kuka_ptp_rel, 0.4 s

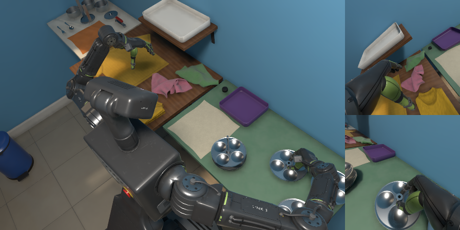R joints 65 60 -93 75 137 -39 -35, 503 -287 31, -21 45 -86, 90 43 0, 10, tips 15 29 124, 15 65 125, 7 44 64, -10 41 58, -22 40 53. L joints 9 72 30 120 76 -99 20, 377 429 318, 0 0 -100, -100 0 0, 96, tips 15 12 123, 21 -106 124, 4 -106 125, -13 -107 122, -28 -104 102. Torso joints 441. Base. Camera -121 -529 1182, 33 55 -77, 72 -67 -18

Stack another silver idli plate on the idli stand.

R: GRIP(16.4)
R: SET_thumb({thumb_x -0.2, thumb_y -1.6, thumb_z 0.0})
R: SET_index({index_x -0.1, index_y 1.3, index_z 0.1})
R: SET_middle({middle_x 0.0, middle_y 0.1, middle_z 6.0})
R: SET_ring({ring_x 0.6, ring_y 0.2, ring_z 5.0})
R: SET_little({little_x -0.1, little_y 0.0, little_z 2.1})
L: PTP_REL {A1 0.01, A2 0.03, A3 -0.05, A4 -0.01, A5 0.01, A6 0.03, A7 0.02}
